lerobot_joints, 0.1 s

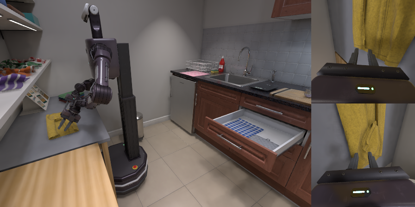R joints -33 24 -27 126 21 -49 -81, 367 -142 834, 61 9 -79, 78 11 62, 29. L joints 20 54 -89 120 50 -62 -39, 386 181 829, 66 9 -74, -74 -10 -67, 28. Torso joints 786. Base. Camera 213 1225 1356, -41 -82 -39, -89 45 -2
{"right_j1.pos": -33.2, "right_j2.pos": 24.5, "right_j3.pos": -26.6, "right_j4.pos": 125.5, "right_j5.pos": 20.6, "right_j6.pos": -48.8, "right_j7.pos": -81.4, "right_grip.pos": 26, "left_j1.pos": 19.9, "left_j2.pos": 54.4, "left_j3.pos": -88.9, "left_j4.pos": 120.3, "left_j5.pos": 50.1, "left_j6.pos": -62.0, "left_j7.pos": -39.3, "left_grip.pos": 26, "t1.pos": 786.2, "forward.pos": 0.0, "left.pos": 0.0, "turn_left.pos": 0.0}

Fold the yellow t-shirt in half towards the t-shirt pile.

{"right_j1.pos": -32.6, "right_j2.pos": 24.5, "right_j3.pos": -26.3, "right_j4.pos": 127.9, "right_j5.pos": 20.4, "right_j6.pos": -54.5, "right_j7.pos": -81.9, "right_grip.pos": 26, "left_j1.pos": 17.9, "left_j2.pos": 56.9, "left_j3.pos": -82.8, "left_j4.pos": 123.9, "left_j5.pos": 39.1, "left_j6.pos": -65.8, "left_j7.pos": -33.1, "left_grip.pos": 26, "t1.pos": 786.2, "forward.pos": -0.1, "left.pos": 0.1, "turn_left.pos": 0.0}
